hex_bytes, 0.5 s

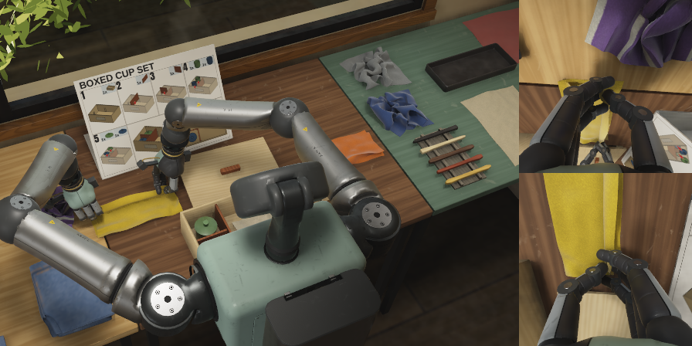R -185 1521 1146, -16 98 -9, -48 0 88, 0, tips 0 -5 144, 23 -3 145, 0 11 150, -23 -3 145. L -384 1520 1054, 15 98 9, -43 -1 90, 0, tips 0 5 145, 23 4 145, 0 -9 149, -23 -1 142. Base. Camera 1554, 4 78 62, 100 -5 0

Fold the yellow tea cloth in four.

8497916A87F98697FDFFF8008008008008008008008008008008008007BB7936A180F7C67FBFFF800800800800800800800800800800800800800800800
